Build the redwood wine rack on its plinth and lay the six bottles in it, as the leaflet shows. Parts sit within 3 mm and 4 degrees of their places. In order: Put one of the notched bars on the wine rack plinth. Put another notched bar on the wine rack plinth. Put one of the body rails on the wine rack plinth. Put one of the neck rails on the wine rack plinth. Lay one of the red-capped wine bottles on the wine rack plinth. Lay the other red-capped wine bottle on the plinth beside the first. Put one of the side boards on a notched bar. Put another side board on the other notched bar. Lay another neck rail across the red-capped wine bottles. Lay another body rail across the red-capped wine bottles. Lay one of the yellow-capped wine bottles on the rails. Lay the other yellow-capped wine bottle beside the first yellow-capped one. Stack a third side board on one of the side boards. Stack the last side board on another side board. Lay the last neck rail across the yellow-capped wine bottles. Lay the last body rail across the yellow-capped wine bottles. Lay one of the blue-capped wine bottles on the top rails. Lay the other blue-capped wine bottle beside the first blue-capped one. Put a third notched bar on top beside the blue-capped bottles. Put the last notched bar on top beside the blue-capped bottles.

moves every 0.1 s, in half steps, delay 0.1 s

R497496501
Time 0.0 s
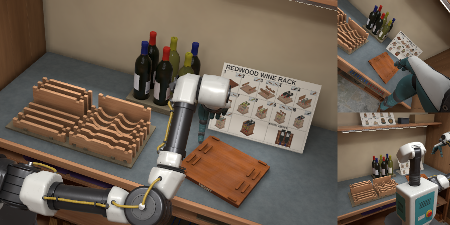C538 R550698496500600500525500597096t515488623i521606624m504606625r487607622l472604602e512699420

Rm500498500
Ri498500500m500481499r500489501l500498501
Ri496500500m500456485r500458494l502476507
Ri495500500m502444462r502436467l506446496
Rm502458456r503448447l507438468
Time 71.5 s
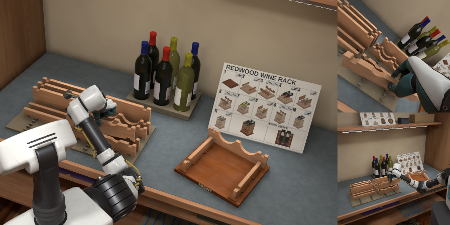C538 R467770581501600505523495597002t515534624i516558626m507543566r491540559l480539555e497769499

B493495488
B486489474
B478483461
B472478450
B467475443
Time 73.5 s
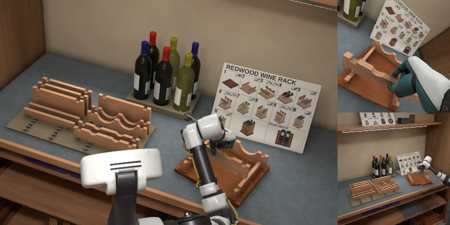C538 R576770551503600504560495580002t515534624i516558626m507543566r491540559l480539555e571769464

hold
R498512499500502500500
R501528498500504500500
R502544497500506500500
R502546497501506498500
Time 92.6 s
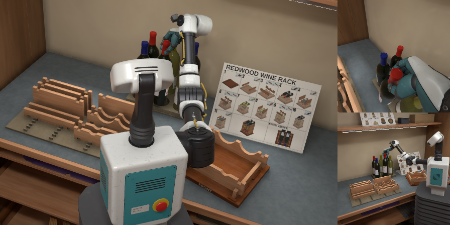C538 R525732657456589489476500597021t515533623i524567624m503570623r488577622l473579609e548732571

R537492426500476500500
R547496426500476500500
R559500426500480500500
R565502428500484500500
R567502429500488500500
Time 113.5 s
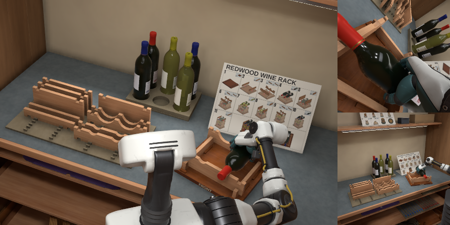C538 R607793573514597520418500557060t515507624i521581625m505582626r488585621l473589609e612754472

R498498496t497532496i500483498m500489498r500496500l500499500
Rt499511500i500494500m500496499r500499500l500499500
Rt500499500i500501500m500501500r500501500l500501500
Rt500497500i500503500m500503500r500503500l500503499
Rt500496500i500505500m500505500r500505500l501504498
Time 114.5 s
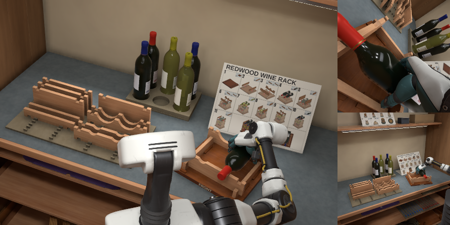C538 R607793572514597520418500557091t515493624i521600625m504598626r488599622l473602603e611754473

Ri500499500l500496502
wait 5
R498494499
hold
hold
R499496497
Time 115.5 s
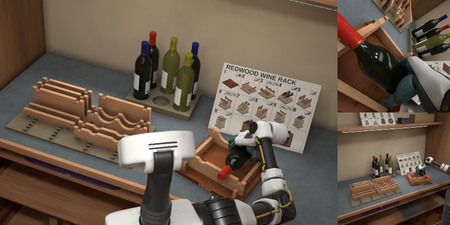C538 R607793573514597520418500557088t515495624i521598625m504598626r488598622l472599605e611754473

hold
R499488497
R498474496
R498450496
R499428497
R501416498499504502500
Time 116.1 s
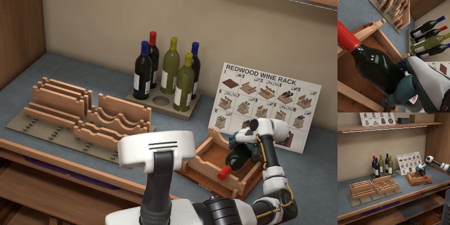C538 R607787573514597520418500557088t515495624i521598625m504598626r488598622l472599605e612753473

R502414501499508504500
R507416507500516507500
R512414515502526511500
R517414521503534514500
R520414523502536516500
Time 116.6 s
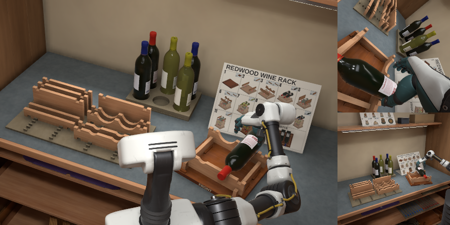C538 R609768575511598519426495567088t515495624i521598625m504598626r488598622l472599605e613746476

R520416523502538516500
R519416525502538516500
R518416524502538516500
R517414526502538516500
R518414527502538516500
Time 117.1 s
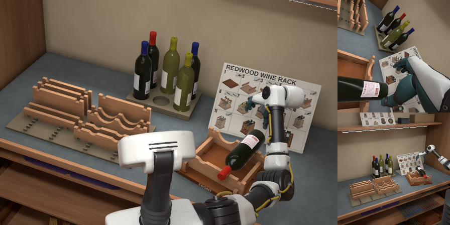C538 R613749582503598517450487586088t515495624i521598625m504598626r488598622l472599605e609741484

R517412528502538516500
R519414529503538514500
R517414528501538513500
R515422524502534511500
R511432519501528510500
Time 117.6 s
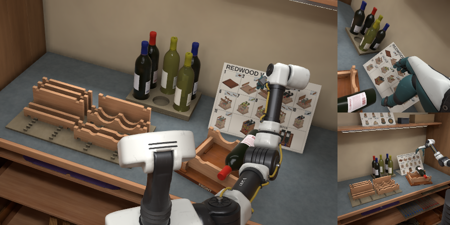C538 R618729589496598518481482597088t515495624i521598625m504598626r488598622l472599605e598729495

R508454513501518506500
R502474504
hold
R498496496
hold
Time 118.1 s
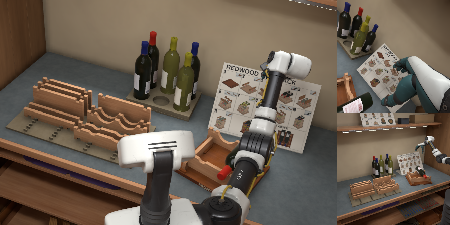C538 R619722592495598519492481598088t515495624i521598625m504598626r488598622l472599605e592719500

hold
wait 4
R497496493
hold
hold
R498496496
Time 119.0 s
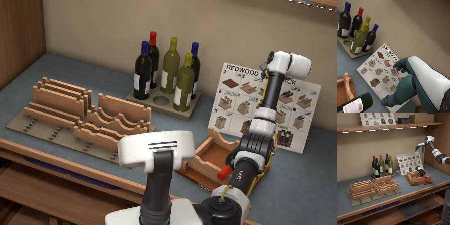C538 R619722592495598519492481598088t515495624i521598625m504598626r488598622l472599605e592720499

hold
B502501500
B506503500
B510505500
B515508500
B519510500
B523512499
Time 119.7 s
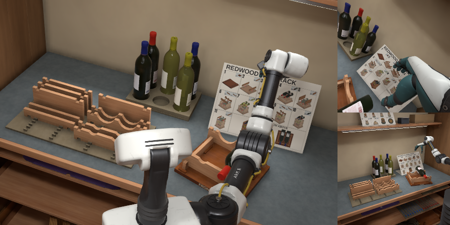C538 R616722595495598519492481598088t515495624i521598625m504598626r488598622l472599605e589720502

B527514499
B531516500
B534517500
B537519500
B540521499
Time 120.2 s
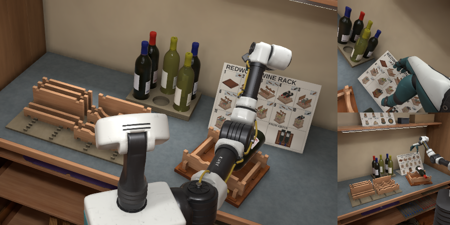C538 R604722606495598519492481598088t515495624i521598625m504598626r488598622l472599605e577720514

B543522500
B546523500
B548524500
B549525499
B550526499
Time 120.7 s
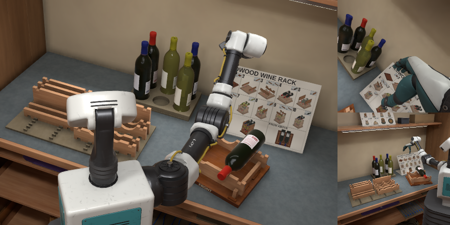C538 R586722623495598519492481598088t515495624i521598625m504598626r488598622l472599605e559720531

B552526499
B553527499
B553527500
B552527500
B551526500
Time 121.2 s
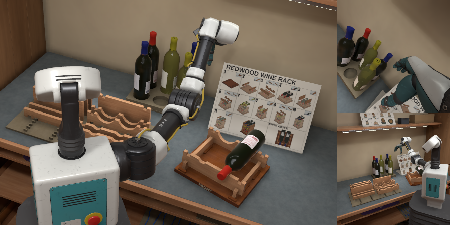C538 R565722644495598519493481598088t515495624i521598625m504598626r488598622l472599605e537720552

B550526499
B550525499
B548524499
B546523500
B544523500
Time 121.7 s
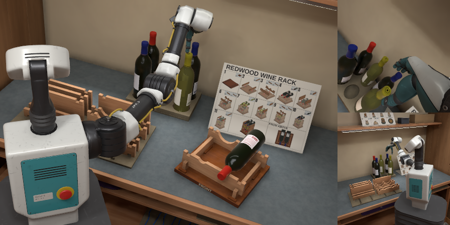C538 R544722664495598519493481598088t515495624i521598625m504598626r488598622l472599605e516720572

B541521499
B538520499
B535518500
B531516500
B528514500
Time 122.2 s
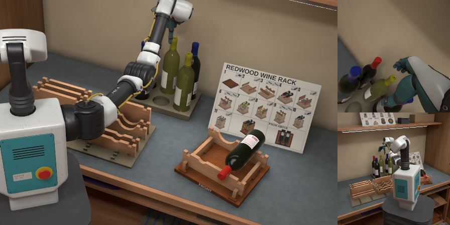C538 R527722681495598519493481598088t515495624i521598625m504598626r488598622l472599605e499720588

B524512499
B520510500
B516508500
B512506500
B507504499
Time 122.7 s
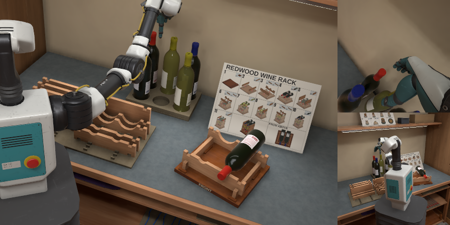C538 R517722690495598519493481598088t515495624i521598625m504598626r488598622l472599605e490720597

hold
hold
hold
hold
R494498498
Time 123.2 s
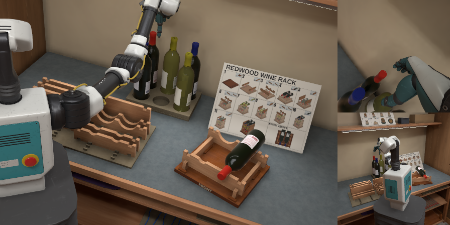C538 R517722691495598519493481598088t515495624i521598625m504598626r488598622l472599605e488720599

hold
hold
hold
hold
R498496496501504503500t500514501i500488500m500489500r500489500l500494503
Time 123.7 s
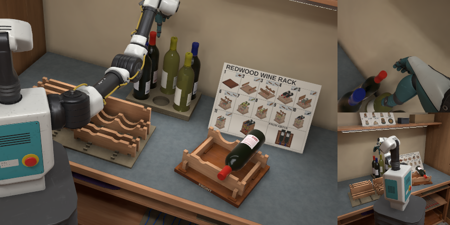C538 R516722691495598519493481598088t515495624i521598625m504598626r488598622l472599605e488720599

R496498499502510504500
R494498501503518507500t500512500i500489500m500489500r500489500l500493503
R495500504501526510500t500502500i500499500m500499500l500492502
R494500506501532513500t500514499i500493500m500496499r500495500l500492501
R494500506503536514500t500502500i500498500m500499500
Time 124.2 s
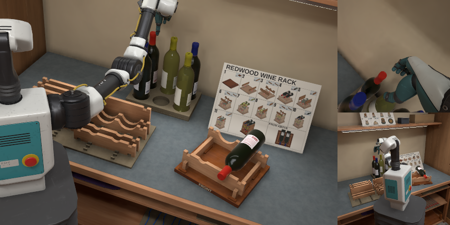C538 R516723692493598520504480598062t515509625i521586626m504586626r488586622l472590609e488722599

R494502506504536515500t501517498i500490499m500494499
R496500507504538515500t500496500i500500499m500498500
R493502507503538517500i500501500
R493500507502538516500
R493502507502538516500
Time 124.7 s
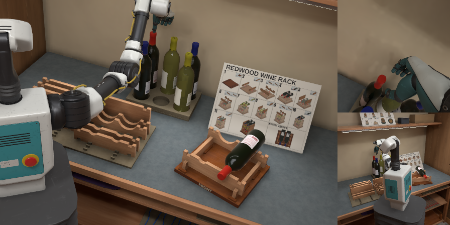C538 R514724695487596526536480591051t516515624i521581625m505582625r488583622l472585609e485727599

R494500506503538514500
R494502506503538514500
R494500506502538516500
R493500507503538517500
R493500507504538515500
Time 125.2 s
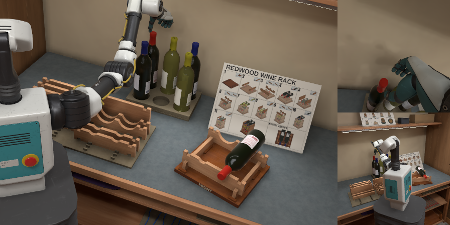C538 R513725697484594531564486575056t515512625i521582625m505583625r488583622l472585609e480728601

R493502507503538514500
R492500504503536514500
R492500504502536516500
R492502504503534514500
R494500506504530512500
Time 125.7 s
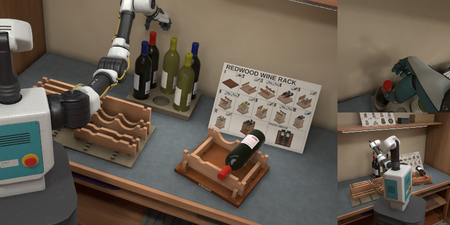C538 R512726700483591539585494552056t515512625i521582625m505583625r488583622l472585609e474726603

R495500504502524508500
R498496499501514506500
hold
hold
R498496496
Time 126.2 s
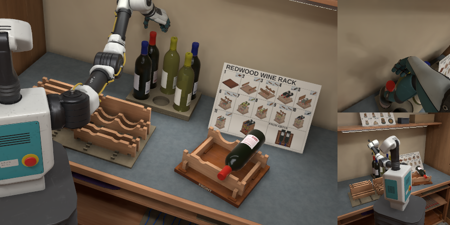C538 R511726701484589542593500537056t515512625i521582625m505583625r488583622l472585609e471722605

hold
R497508498t500505500i500495500m499495500r500495500l500494500
R497528498
R497552498i500495500m500495500r500495500
R498564496t500504500m500499500
R498568496t500514498i500493499m500497500
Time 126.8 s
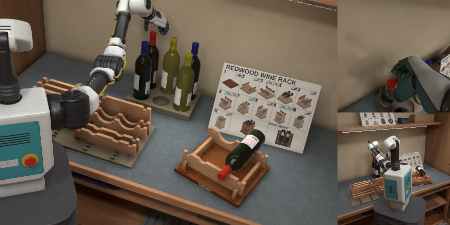C538 R511731702484589542593500537047t515516625i521578625m504578625r488578622l472579609e471726604

R498566496t500505499i500497500m500498500
R498550496t500497500i500501500m500499500
hold
hold
hold
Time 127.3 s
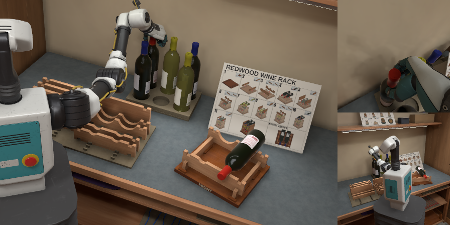C538 R511745702484589542593500537042t515519624i521576625m504576625r488577622l472579609e473737601

R499496494
hold
hold
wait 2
R499494497
hold
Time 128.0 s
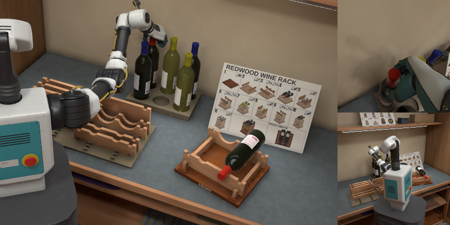C538 R511745702484589542593500537044t515517624i521576625m504576625r488577622l472579609e473737601

hold
hold
Rt501507500i500493500m500493500
Rt501516501i501493501m499493502
Rt503527495i501486497m500486495
Rt504530491i501486496m501486495
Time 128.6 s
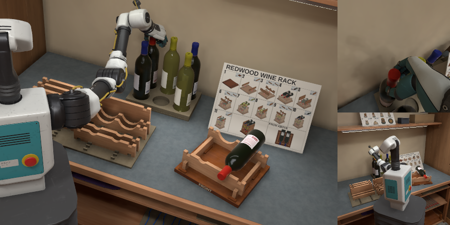C538 R511745702484589542593500537029t516527625i522570626m503570626r488577622l472579609e473737601

Rt505532487i500486496m501487494
R499494497t503532486i500486496m501487495
Rt502533484m501487494
hold
hold
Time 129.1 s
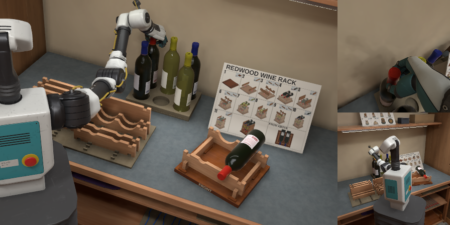C538 R511746702484589542593500537022t518532624i524568625m504569624r488577622l472579609e473737601

Rt502531485m501485494
hold
R498492496
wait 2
R498488496
R498484496
R499480494
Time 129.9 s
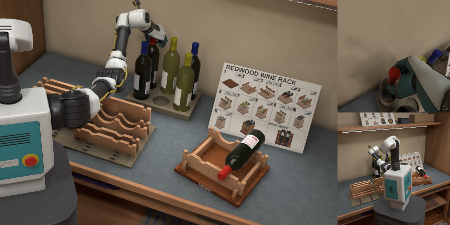C538 R511745702484589542593500537022t517532624i525568625m505569624r488577622l472579609e473736601

R499474494
R499464494
R498454492
R498450492
R498452492
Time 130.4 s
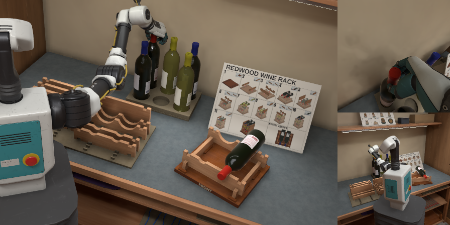C538 R511741702483589542593500537022t515532623i525568625m505570625r488577622l472579609e473734602

R498452492
R498462492
hold
R497484493
R497488493
